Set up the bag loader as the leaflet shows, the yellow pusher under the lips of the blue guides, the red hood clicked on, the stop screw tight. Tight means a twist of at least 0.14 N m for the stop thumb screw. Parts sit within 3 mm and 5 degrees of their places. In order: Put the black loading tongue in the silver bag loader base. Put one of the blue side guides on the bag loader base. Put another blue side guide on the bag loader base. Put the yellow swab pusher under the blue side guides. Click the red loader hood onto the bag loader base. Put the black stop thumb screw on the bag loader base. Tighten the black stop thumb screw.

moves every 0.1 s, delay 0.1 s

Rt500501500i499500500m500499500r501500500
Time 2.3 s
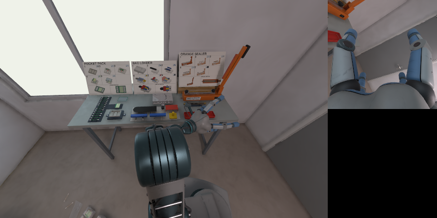C545 R566602341589507546546472415160t500407658i593500658m500593658r407500658e498553272

R499501503499497501500t500512500i488500500m500488500r512500500
R497503508496494502500
R495505515493488503500t500511499i489500499m500489499r511500499
R493508523490482505500t500510499i490500499m500490499r510500499
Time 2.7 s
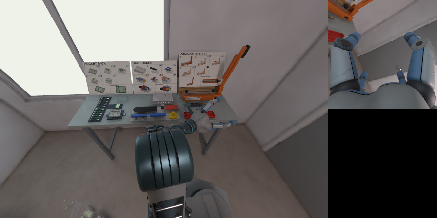C545 R565603344586510551551470420146t500418658i583500658m500583658r417500658e499553271

R492509526487479507500t500511500i489500500m500489500r511500500
R490509528486476507500t500513500i488500500m500488500r512500500
R487509526486474508500t500513500i488500500m500488500r512500500
R485509523486474508500t500512500i488500500m500488500r512500500e499499476
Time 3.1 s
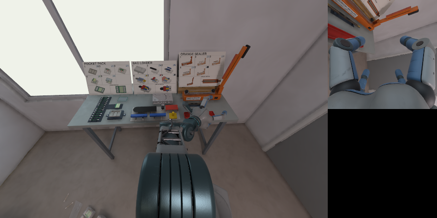C545 R561608356565529571575463446120t500432657i571500658m500571658r429500658e503549258

R483508519486474508500t500505500i489500500m500489500r511500500
R483509514486473508500t500505500i495500500m500495500r505500500
R482510511486473507500i495500500m500495500r505500500
R481511506485474507500t500510499i488500499m500488499r512500499e503500523
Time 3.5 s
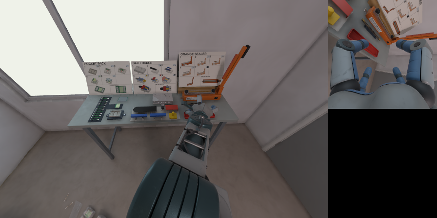C545 R554613363532550580592464485100t500441657i560500658m500560658r440500658e502549253

R480511501485474508500t500501500i499500500m500499500r501500500e504500531
R480512498486474508500i501500500m500501500r499500500e509500535
R480513494486475508500i504500500m500504500r496500500e515501534
R480512491487477507500e518501530
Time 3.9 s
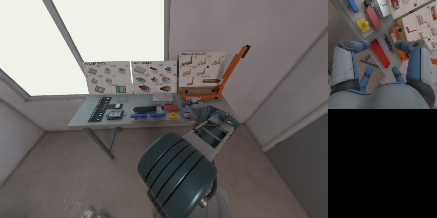C545 R544618363498568573593475526094t500443657i557500657m500557657r443500657e504549264

R483511490489481506500
R489507491493487504500
R494504494496492503500
R497502498
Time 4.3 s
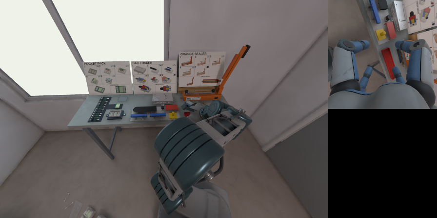C545 R537622359477576561585485550096t500443657i557500657m500557657r443500657e510549272

hold
hold
hold
B504500504
B513500514
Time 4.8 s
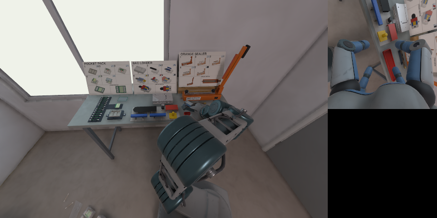C545 R536623359475576560584487552096t500443657i557500657m500557657r442500657e511549273

B525501529
B536501543
R499501501 B546502553
B554503561
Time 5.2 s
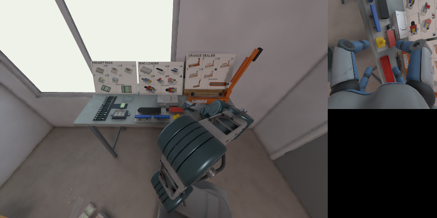C545 R537622359475576560584487552096t500443657i557500657m500557657r442500657e511549274

B559504567
R499500501 B561504569
B561504567
B558504564
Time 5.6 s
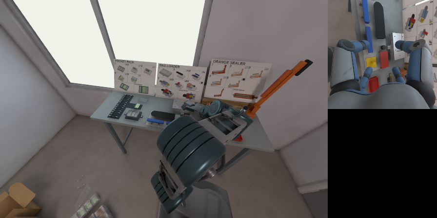C545 R536623359475576560584487552096t500443657i557500657m500557657r442500657e511549273

B552503558
B544502548
B534502536
R501500499 B523501525
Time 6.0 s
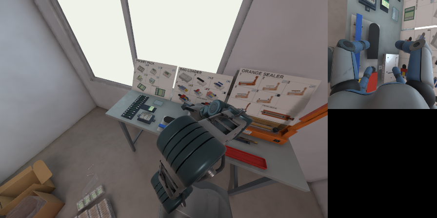C545 R536623359475576560584487552096t500443657i557500657m500557657r442500657e511549273

R501499498500500500500 B511501510
hold
R501499499
hold
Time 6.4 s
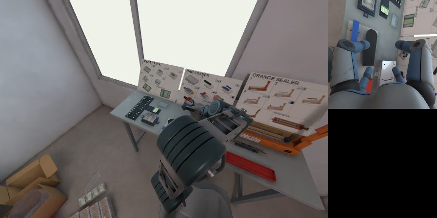C545 R536623359475577559585487552096t500443657i558500657m500557657r442500657e511549273

hold
hold
R500504501496502499500 B500500500
R500511503490504497500
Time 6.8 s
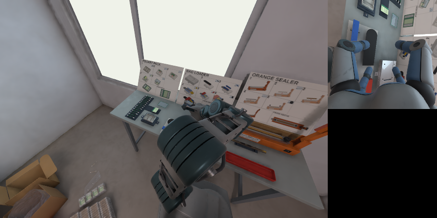C545 R537623359475577559584487552096t500443657i558500657m500557657r442500657e511549274

R500518505484506496500
R500523507479508495500
R500527508476509493500
R500529509474509492500
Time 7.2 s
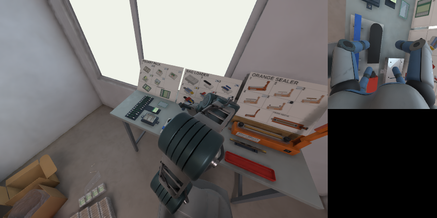C545 R537630361484589543588494547096t500443657i558500657m500557657r442500657e512549277

R500527509475509493500
R500524508478509494500
R500519506484507495500
R499512503490504496500
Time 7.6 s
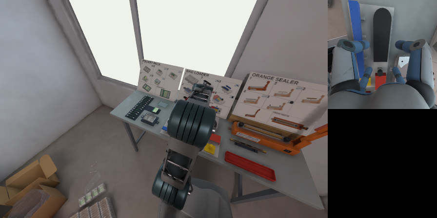C545 R537642363496599510593500536096t500443657i558500657m500557657r442500657e516553293

R500506501495502498500
hold
hold
hold
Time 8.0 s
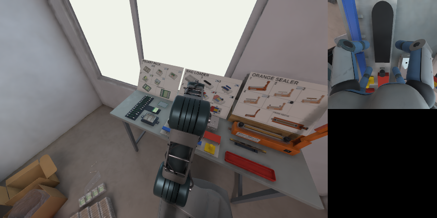C545 R537645364500600500595500532096t500443657i558500657m500557657r442500657e516555300

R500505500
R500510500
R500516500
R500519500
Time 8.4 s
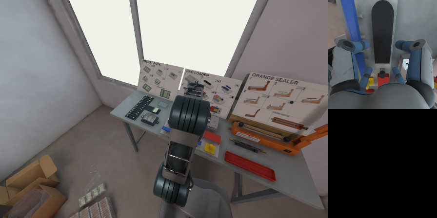C545 R537647364500600500595500532096t500443657i558500657m500557657r442500657e516556300

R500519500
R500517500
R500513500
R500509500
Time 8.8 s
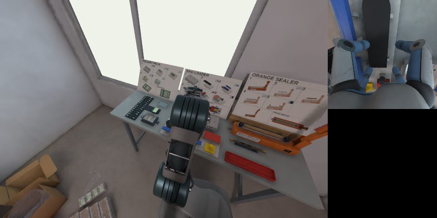C545 R537655364500600500595500532096t500443657i558500657m500557657r442500657e517557303

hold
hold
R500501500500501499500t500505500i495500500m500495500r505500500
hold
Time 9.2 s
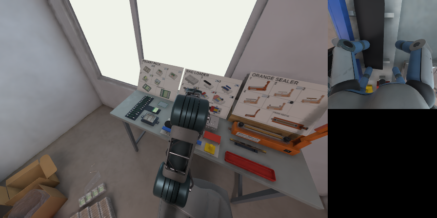C545 R537658364500600500595500532096t500442657i558500657m500557657r442500657e518558304

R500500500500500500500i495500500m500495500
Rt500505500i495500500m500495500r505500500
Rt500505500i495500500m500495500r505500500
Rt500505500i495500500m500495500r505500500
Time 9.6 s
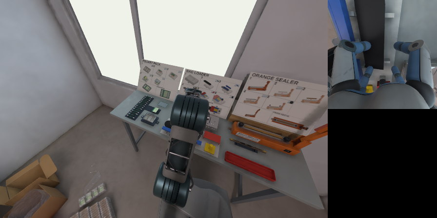C545 R537658364500600500595500532087t500446657i552500657m500552657r446500657e517558304

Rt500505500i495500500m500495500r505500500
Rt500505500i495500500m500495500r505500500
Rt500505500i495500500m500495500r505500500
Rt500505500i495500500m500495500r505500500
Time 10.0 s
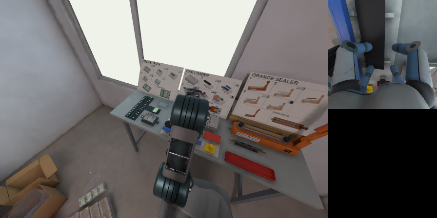C545 R537657364500600500595500532076t500451657i546500657m500546657r451500657e517558304

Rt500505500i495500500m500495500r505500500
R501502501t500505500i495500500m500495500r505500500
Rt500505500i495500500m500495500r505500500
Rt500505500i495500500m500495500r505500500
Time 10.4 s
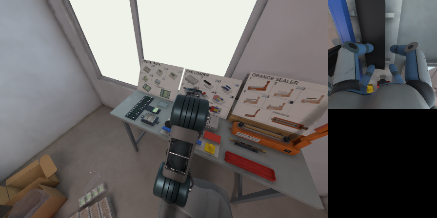C545 R537657364500600500595501532066t500455658i540500657m500540657r454500657e518558304

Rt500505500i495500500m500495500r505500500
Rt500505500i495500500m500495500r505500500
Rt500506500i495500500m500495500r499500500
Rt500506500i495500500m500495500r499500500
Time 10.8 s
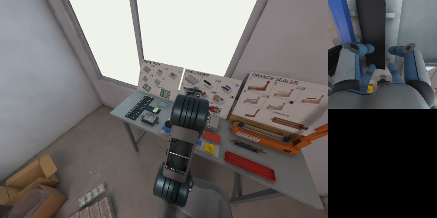C545 R537657364499600499595501532057t500458658i535500657m500535657r457500658e518558304

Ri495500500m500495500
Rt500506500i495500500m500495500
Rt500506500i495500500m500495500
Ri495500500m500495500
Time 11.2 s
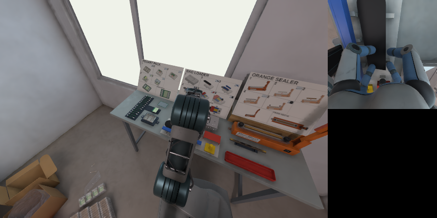C545 R537657364499600500595501532047t500463658i529500657m500529657r456500658e518558304

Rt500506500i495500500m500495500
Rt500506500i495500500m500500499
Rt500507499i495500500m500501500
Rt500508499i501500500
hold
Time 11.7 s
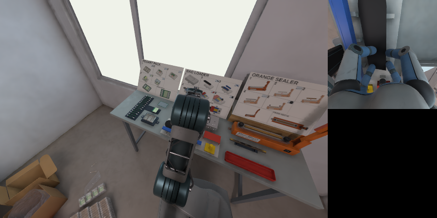C545 R537657364499600500595501533043t500465658i525500658m500528658r456500658e518558304

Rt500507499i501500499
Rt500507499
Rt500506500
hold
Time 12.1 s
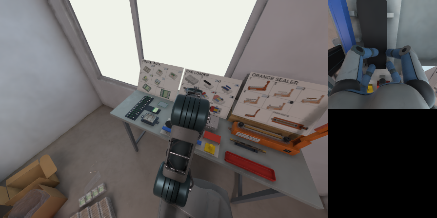C545 R537657364499600500595501532036t500473657i526500657m500528658r457500657e518558304

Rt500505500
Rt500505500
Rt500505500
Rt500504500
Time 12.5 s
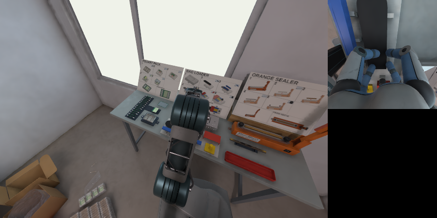C545 R537657364499600500595501532031t500478657i526500657m500528658r457500657e518558304

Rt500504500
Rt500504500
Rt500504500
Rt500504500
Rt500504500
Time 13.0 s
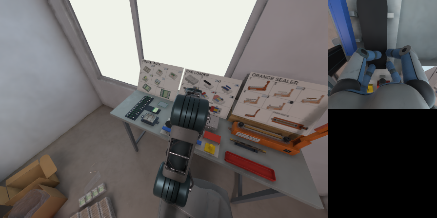C545 R537657364500600500595500532025t500484657i526500657m500528658r457500657e517558304

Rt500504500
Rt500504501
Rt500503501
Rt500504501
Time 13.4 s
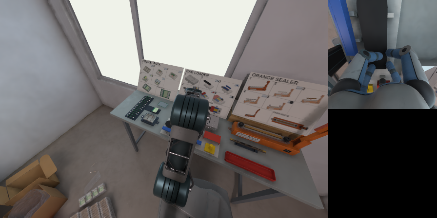C545 R537657364500600500595500532020t500489657i526500657m500528658r457500657e517558304

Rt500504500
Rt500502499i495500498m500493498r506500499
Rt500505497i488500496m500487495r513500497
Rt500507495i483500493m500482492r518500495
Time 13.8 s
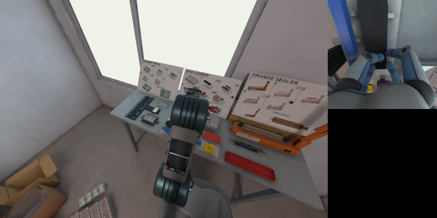C545 R537657364500600500595500532014t500494657i525500657m500527658r457500657e517558304

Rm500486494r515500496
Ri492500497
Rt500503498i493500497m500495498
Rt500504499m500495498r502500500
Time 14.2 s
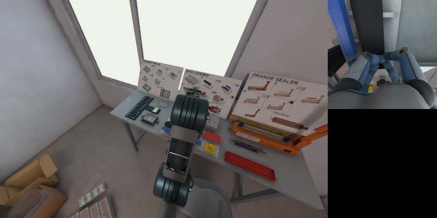C545 R537658364500600500595500532000t500498653i515500653m500514653r473500653e517558304

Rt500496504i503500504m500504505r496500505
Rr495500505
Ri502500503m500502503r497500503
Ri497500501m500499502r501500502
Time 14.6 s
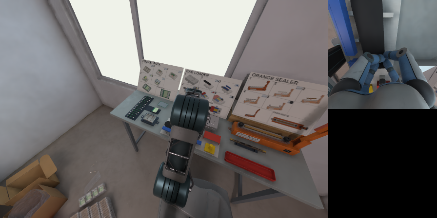C545 R537657364500600500595500532000t500497656i518500657m500515656r473500656e517558304

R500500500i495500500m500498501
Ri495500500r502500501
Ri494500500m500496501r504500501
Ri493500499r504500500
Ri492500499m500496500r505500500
